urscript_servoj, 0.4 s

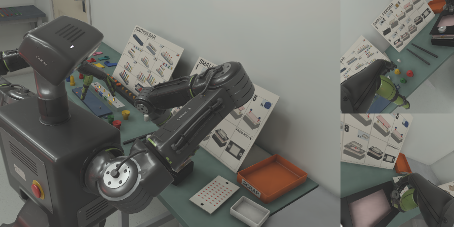R joints 122 13 -116 120 88 -94 149, 394 -84 907, 3 -3 -100, 66 -75 4, 19, tips 15 30 124, 24 65 125, 6 64 124, -10 41 64, -21 39 58. L joints 67 92 -50 126 93 -67 11, 383 332 961, 1 0 -100, -91 42 0, 96, tips 15 12 123, 21 -106 124, 4 -106 125, -13 -107 122, -28 -104 102. Torso joints 319. Base. Camera -315 -624 1563, 66 56 -50, 67 -74 5
servoj([2.1292, 0.2216, -2.0257, 2.1007, 1.5435, -1.6320, 2.6013]) # right
rq_move(203) # right
set_thumb([0.015, 0.030, 0.124]) # right
set_index([0.024, 0.065, 0.125]) # right
set_middle([0.006, 0.064, 0.124]) # right
set_ring([-0.010, 0.041, 0.064]) # right
set_little([-0.021, 0.039, 0.058]) # right
servoj([1.1718, 1.5989, -0.8804, 2.1972, 1.6252, -1.1620, 0.1988]) # left
rq_move(0) # left
set_thumb([0.015, 0.012, 0.123]) # left
set_index([0.021, -0.106, 0.124]) # left
set_middle([0.004, -0.106, 0.125]) # left
set_ring([-0.013, -0.107, 0.122]) # left
set_little([-0.028, -0.104, 0.102]) # left
set_torso([0.319])
set_base([0.000, 0.000, 0.0000])

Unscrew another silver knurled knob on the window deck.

servoj([2.1359, 0.2701, -2.0430, 2.1842, 1.4178, -1.5725, 2.4837]) # right
rq_move(249) # right
set_thumb([0.021, 0.073, 0.101]) # right
set_index([0.020, 0.039, 0.114]) # right
set_middle([0.005, 0.043, 0.114]) # right
set_ring([-0.010, 0.041, 0.060]) # right
set_little([-0.020, 0.040, 0.054]) # right
servoj([1.1731, 1.5953, -0.8791, 2.1971, 1.6233, -1.1656, 0.2014]) # left
set_base([0.000, 0.000, -0.0002])
